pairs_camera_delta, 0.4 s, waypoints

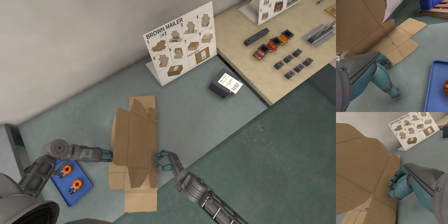R -54 228 771, -85 14 51, 8 -92 38, 12, tips 14 34 124, 21 61 125, 4 61 125, -12 61 121. L -336 234 810, -4 39 92, -100 1 -5, 90, tips 15 6 125, 21 -99 125, 3 -100 125, -13 -100 122. Base. Head 26 69. Camera 1638, 0 -36 -93

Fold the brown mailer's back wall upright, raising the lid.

R: position x=-8 y=+1 z=+1 rotation rx=-0.2 ry=+4.9 rz=-0.9 grip=+2 thumb thumb_x=+1 thumb_y=-2 thumb_z=+1 index index_x=+1 index_y=-1 index_z=+0 middle middle_x=+0 middle_y=+0 middle_z=+0 | L: position x=+0 y=+6 z=+9 rotation rx=-1.1 ry=-2.7 rz=+0.7 grip=+4 thumb thumb_x=+0 thumb_y=+0 thumb_z=+0 index index_x=+1 index_y=+0 index_z=-1 middle middle_x=-3 middle_y=-7 middle_z=+1 ring ring_x=+0 ring_y=+0 ring_z=+0 | base forward=+0 left=+0 turn_left=+0.0 | head pan=-0.3 tilt=+0.0
